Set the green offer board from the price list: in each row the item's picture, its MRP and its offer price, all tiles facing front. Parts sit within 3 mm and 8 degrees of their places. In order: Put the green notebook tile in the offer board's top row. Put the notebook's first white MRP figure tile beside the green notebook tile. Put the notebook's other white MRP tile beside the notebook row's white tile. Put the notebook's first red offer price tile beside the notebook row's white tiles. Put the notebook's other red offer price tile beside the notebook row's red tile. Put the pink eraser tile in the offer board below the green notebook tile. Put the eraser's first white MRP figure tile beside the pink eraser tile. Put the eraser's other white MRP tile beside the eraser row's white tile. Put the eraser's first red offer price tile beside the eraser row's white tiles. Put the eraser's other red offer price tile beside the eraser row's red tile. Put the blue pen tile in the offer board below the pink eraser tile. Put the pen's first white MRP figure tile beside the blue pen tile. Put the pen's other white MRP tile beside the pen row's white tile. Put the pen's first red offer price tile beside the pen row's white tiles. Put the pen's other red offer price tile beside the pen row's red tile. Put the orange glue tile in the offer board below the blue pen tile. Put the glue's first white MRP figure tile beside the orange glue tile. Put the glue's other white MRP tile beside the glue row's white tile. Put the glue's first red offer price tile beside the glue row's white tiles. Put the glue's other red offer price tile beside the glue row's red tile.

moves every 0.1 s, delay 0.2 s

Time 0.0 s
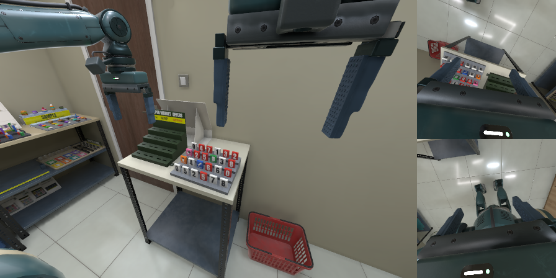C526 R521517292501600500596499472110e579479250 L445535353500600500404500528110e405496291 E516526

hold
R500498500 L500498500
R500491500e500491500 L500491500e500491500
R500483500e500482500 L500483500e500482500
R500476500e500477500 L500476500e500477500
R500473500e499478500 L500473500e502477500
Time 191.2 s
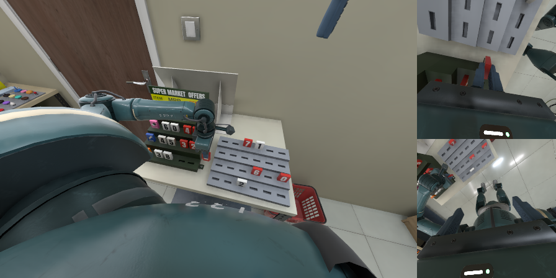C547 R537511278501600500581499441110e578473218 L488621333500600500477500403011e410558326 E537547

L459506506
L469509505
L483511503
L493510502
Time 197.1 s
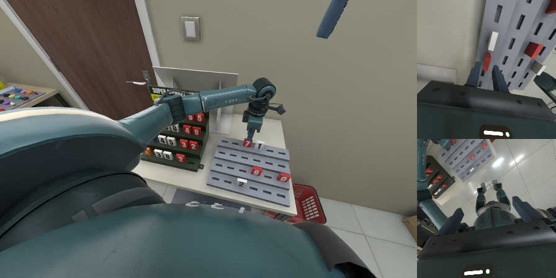C547 R537511278501600500581499441110e578473218 L541616352500600500473500404027e467568337 E537547

L500513500
L500508500
L500503500
hold
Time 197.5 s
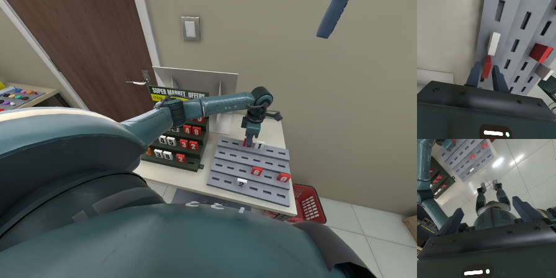C547 R537511278501600500581499441110e578473218 L541622352500600500473500404027e467570336 E537547

L500500500500500500473
hold
L500500500
hold
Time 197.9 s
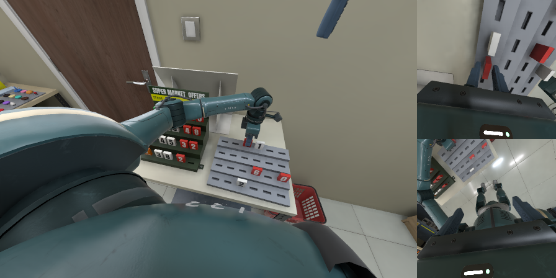C547 R537511278501600500581499441110e578473218 L541622352500600500473500404017e467570336 E537547

hold
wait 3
L500494500
L499488500
L492485498
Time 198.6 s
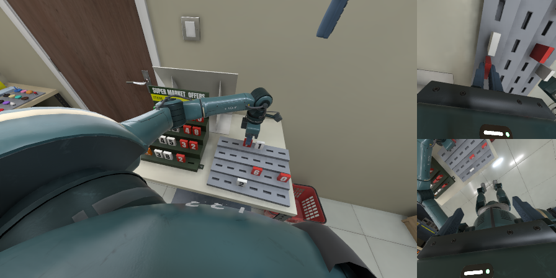C547 R537511278501600500581499441110e578473218 L541622352500600500473500404011e467570336 E537547

L482488495
L467491491500499500500
L455494488
L448497486500499501500
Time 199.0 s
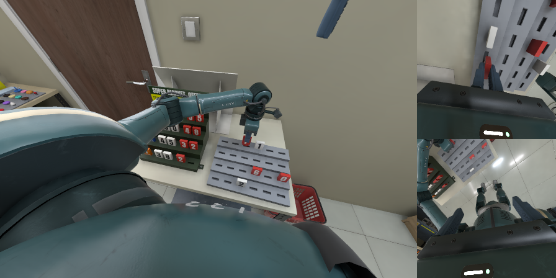C547 R537511278501600500581499441110e578473218 L535616351501600500473501404011e459568337 E537547

L446498485499499501500
L445499485499499501500
L445500485
L445501485500499500500
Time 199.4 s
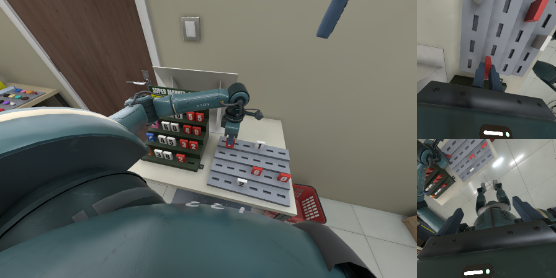C547 R537511278501600500581499441110e578473218 L514615344500600500474501403011e436567336 E537547

L445503485500498500500
L447508486
L452514487
L463520490
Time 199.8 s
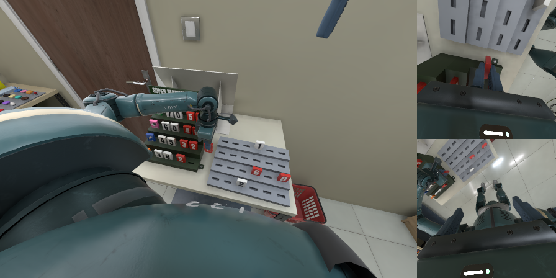C547 R537511278501600500581499441110e578473218 L491616338501600501476501403011e413559327 E537547

L476523494
L488519497
L496513499500499501500
L499507500
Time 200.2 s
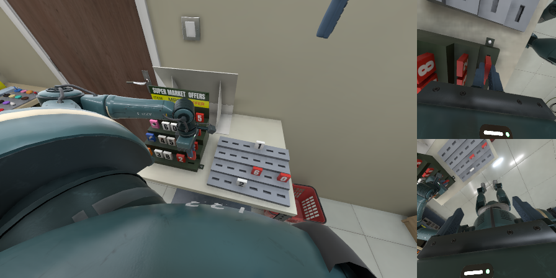C547 R537511278501600500581499441110e578473218 L477624334500600500477500403011e404555322 E537547

L500502500500500500500
L500500500
hold
hold
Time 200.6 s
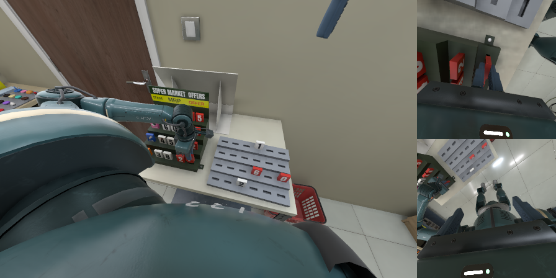C547 R537511278501600500581499441110e578473218 L476627333500600500477500403011e404555322 E537547

L500501500
L499502501499500500500
L499504501
L499505500
L500506500
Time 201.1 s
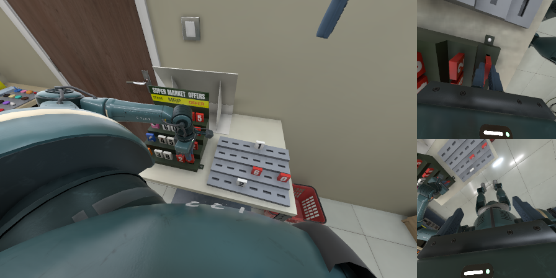C547 R537511278501600500581499441110e578473218 L476627334500600499477499403011e404555322 E537547

L500506500
L500507500
L499508500
L499510500
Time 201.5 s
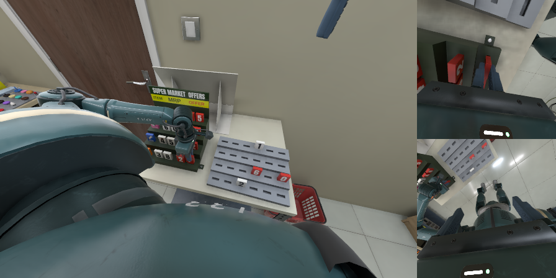C547 R537511278501600500581499441110e578473218 L476629334500600499477499403011e404556322 E537547

hold
hold
hold
hold
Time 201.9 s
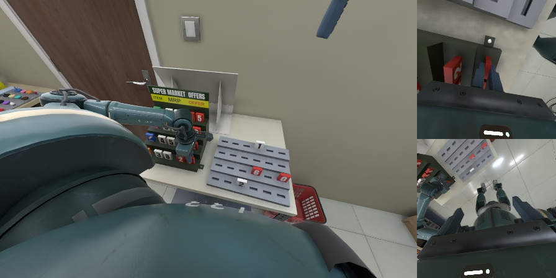C547 R537511278501600500581499441110e578473218 L476631333501600499477499403011e404557321 E537547

L499501501500500501513
hold
hold
hold
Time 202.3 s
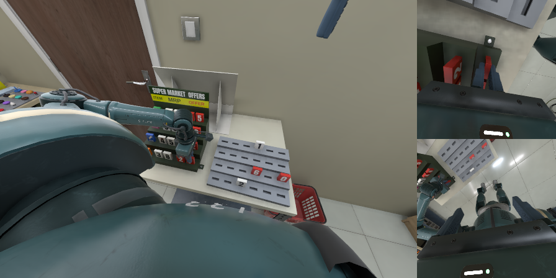C547 R537511278501600500581499441110e578473218 L476632334500600499477499403020e404557322 E537547

L501497500
L500492500
L500484499500500500536
L502473499
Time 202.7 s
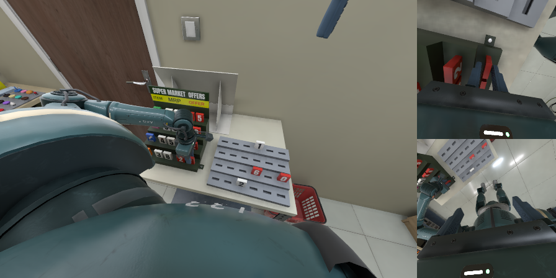C547 R537511278501600500581499441110e578473218 L476631334500600499477499403024e404557322 E537547

L507464498
L514458495
L523458491
L532464488e529508520
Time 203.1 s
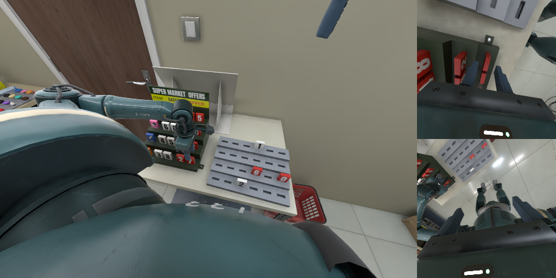C547 R537511278501600500581499441110e578473218 L478618333500600499477499403046e405554323 E537547

L539471486e540512524
L543476485e548515524
L545479485499500500500
L544481485e551502519
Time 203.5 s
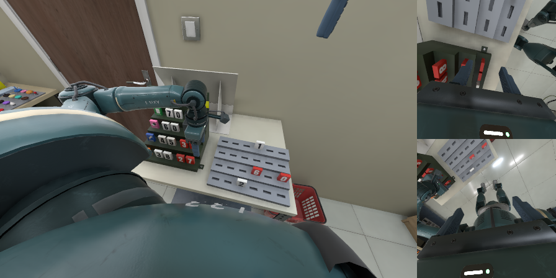C547 R537511278501600500581499441110e578473218 L492603328500600499477499403060e421559332 E537547

L540484485e546490516
L533486488e535484513
L525489491e528486508
L516493494e516489505
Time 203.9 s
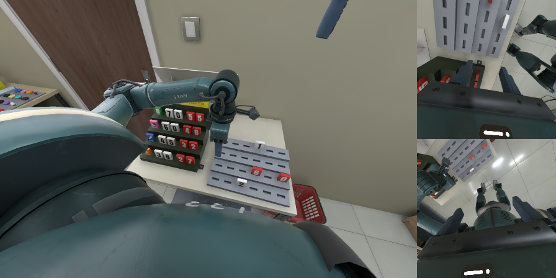C547 R537511278501600500581499441110e578473218 L510596322499600499477499403060e440557339 E537547

L509497496e507492503
L504499499
L501499500
hold
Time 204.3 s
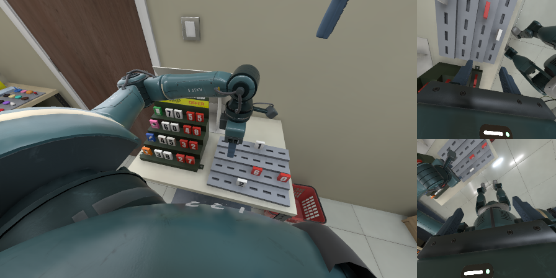C547 R537511278501600500581499441110e578473218 L516593320499600499477499403060e446553341 E537547

hold
hold
hold
hold
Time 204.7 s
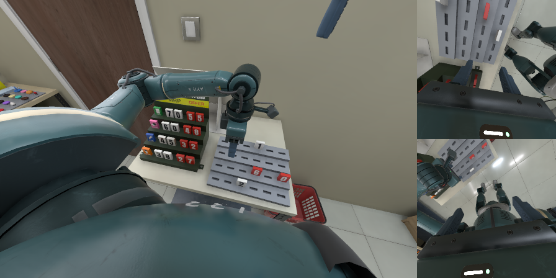C547 R537511278501600500581499441110e578473218 L516593320500600499477499403060e446553341 E537547

hold
hold
hold
hold
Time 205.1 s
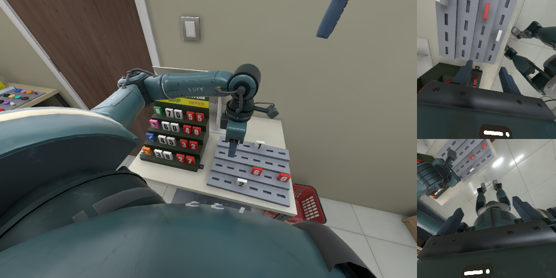C547 R537511278501600500581499441110e578473218 L516593320500600499477499403060e446553341 E537547

done
